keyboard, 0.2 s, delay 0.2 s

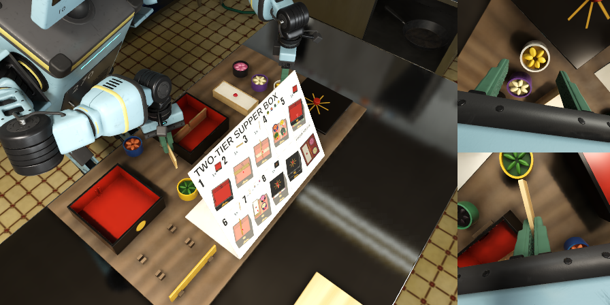R -171 882 653, 7 99 -16, -90 -1 -44, 4. L 181 892 967, 1 100 1, -15 1 -99, 74. Base. Camera 1000, 0 81 58, 100 0 0

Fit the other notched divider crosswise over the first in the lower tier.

R> d19 f5 w37 q7 x4
